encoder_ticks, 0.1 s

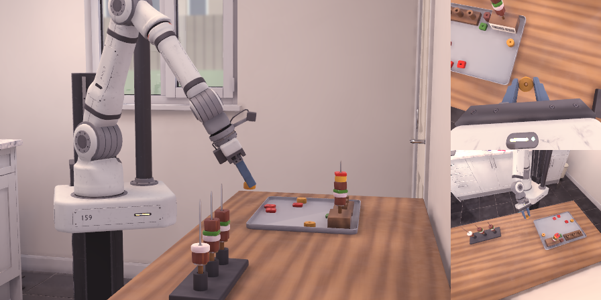R joints -38 16 125 51 26 93, 396 364 148, 7 49 -87, 99 -15 -1, 31. Torso joints 510. Base. Camera 1973 -102 432, -96 25 -12, 25 97 0
1610,2228,3468,2629,2345,3109,31,510,0,0,2048

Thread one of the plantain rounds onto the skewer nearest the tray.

1682,2219,3429,2563,2387,3153,30,510,0,0,2048
